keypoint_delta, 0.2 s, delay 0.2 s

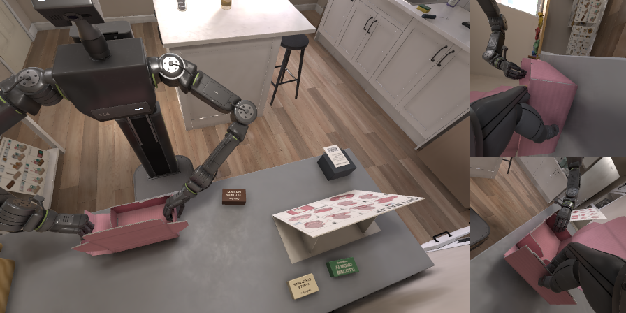R -461 773 184, 3 98 -18, 97 2 26, 0, tips 13 32 105, 15 42 105, 4 43 105, -10 42 104, -24 42 92. L -185 842 259, -5 80 -60, 97 18 15, 16, tips 13 -25 104, 18 -53 106, 3 -54 105, -11 -54 102, -23 -56 92. Base. Camera 1689, 6 84 55, 100 -7 0

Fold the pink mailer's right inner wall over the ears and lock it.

R550482513463493492463499491t503527488i501489496m500497499r501494497l501498499 L500507500507499498499499497t500500500i500500500m500500500r500500500l500500500 B500500500
